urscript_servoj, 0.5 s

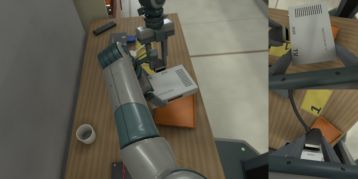R joints 114 55 -114 105 -63 79 -74, 550 -299 172, -12 23 -97, -89 -47 0, 47. L joints 94 -4 -91 63 -59 89 -86, 555 -177 161, -41 -22 -88, -46 89 0, 121. Torso joints 683. Camera 552 171 712, 13 -53 -84, -99 -12 -7
servoj([1.9936, 0.9676, -1.9819, 1.8319, -1.1072, 1.3758, -1.2906]) # right
rq_move(161) # right
servoj([1.6354, -0.0669, -1.5807, 1.1031, -1.0265, 1.5449, -1.4943]) # left
rq_move(14) # left
set_torso([0.683])

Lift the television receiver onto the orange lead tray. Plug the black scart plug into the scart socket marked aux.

servoj([2.0315, 0.9330, -2.0034, 1.9209, -1.2193, 1.3701, -1.1651]) # right
rq_move(181) # right
servoj([1.6342, -0.0667, -1.5775, 1.0978, -1.0209, 1.5491, -1.4977]) # left
rq_move(34) # left
